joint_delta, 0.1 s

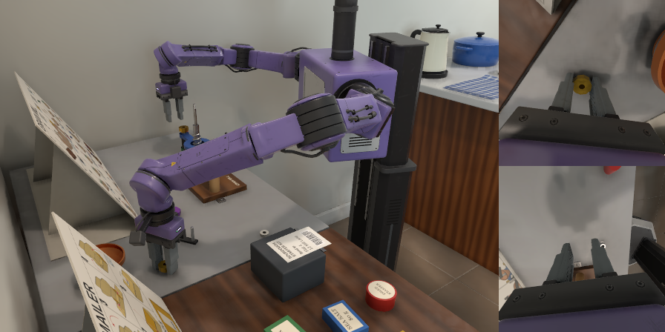R joints 90 51 100 93 -46 -124 -29, 540 -260 133, 0 0 -100, -92 -39 1, 32. L joints 115 49 41 78 -44 -78 -86, 571 387 16, 0 -1 -100, 82 -57 1, 29. Torso joints 646. Base. Camera 489 1142 613, -13 -89 -44, -99 16 -2

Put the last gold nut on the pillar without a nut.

R500501500501500500500500 L527505497514510477514472 B500500500
